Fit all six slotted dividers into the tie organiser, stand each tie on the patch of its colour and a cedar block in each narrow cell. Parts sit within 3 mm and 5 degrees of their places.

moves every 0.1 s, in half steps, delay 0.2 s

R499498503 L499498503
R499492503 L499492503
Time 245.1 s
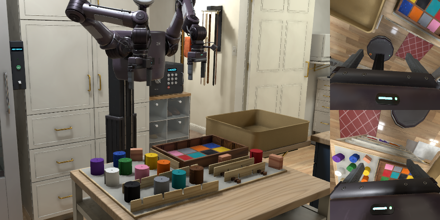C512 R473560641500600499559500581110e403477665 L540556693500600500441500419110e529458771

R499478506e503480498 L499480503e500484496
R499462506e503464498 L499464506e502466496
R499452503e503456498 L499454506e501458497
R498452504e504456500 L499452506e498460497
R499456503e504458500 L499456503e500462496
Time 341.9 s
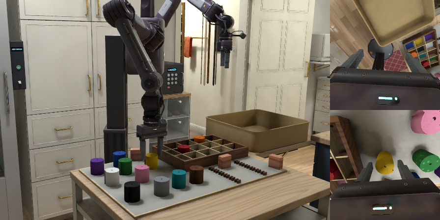C512 R487620583500600500417500445064e455483594 L575542702500600500501500400110e521444758

hold
hold
R497498502
R497494502499500498492
R497476502e482492512
R500454504
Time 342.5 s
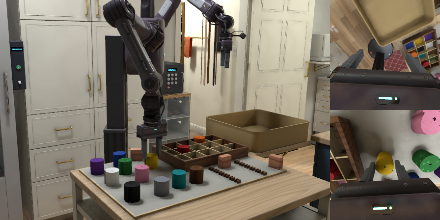C512 R487620582500600500417500445050e454483594 L575543702500600500501500400110e521444758

R519436514
R537430524
R562444536
R580462546
R589480552e531532470
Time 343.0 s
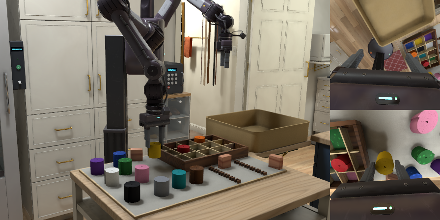C512 R496604587500600499417500445050e450476599 L575542703500600500501500400110e521444758

R588490555e540546462
R586494556
R587498558
R587500561
R585498562
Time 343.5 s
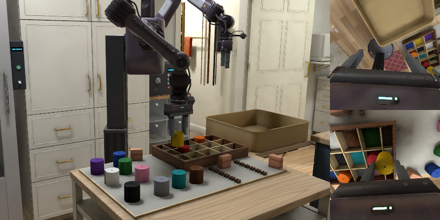C512 R518601600500600499417500445050e462487589 L575543702500600500501500400110e521444758

R584498564
R583498563
R583500563
R580500565500500500500
R575502564
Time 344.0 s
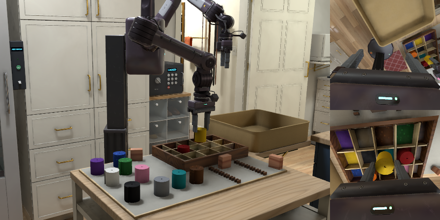C512 R543601617500600500417500445050e486506584 L575543702500600500501500400110e521444758

R568504558
R556508550e572540523
R543514541e562518522
R530518528e544508517
R516520518e529504512
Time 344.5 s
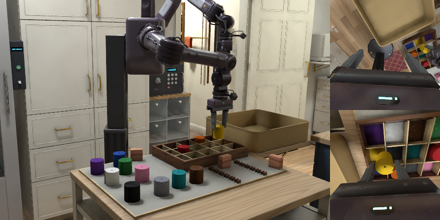C512 R563604633500600500417500445050e507519589 L575543702500600500501500400110e520444758

R505512508
hold
R497498502
hold
R498500504
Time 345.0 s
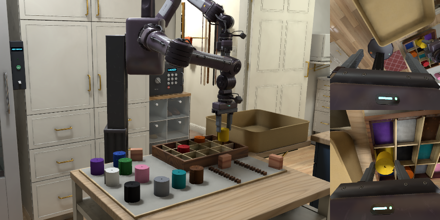C512 R566607635500600500417500445050e511520591 L575542702500600500501500400110e520444758

R498514504
R497530502
R497538502
R496538500
R497532502
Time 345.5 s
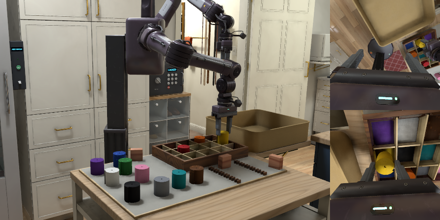C512 R566613636500600500417500445050e512522591 L575543702500600500501500400110e520444758

R497522502
R498510501
hold
hold
hold
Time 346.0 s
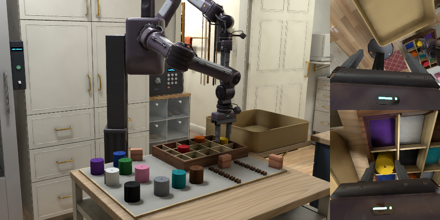C512 R565618636500600500417500445050e512524592 L575542702500600500501500400110e520444758

R498498501
hold
hold
hold
R498498501500500500514
hold
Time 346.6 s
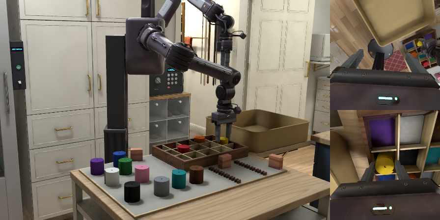C512 R566618635500600500417500445050e512524592 L575542702500600500501500400110e520444758

hold
hold
hold
hold
hold
R497484502
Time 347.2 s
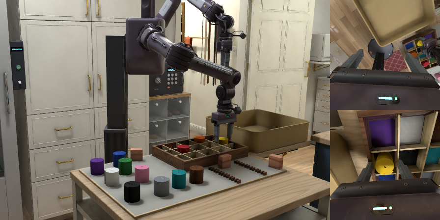C512 R566618635500600500417500445064e512524592 L575542702500600500501500400110e520444758

R494466499
R485462474
R473470444
R463482421
R460492412
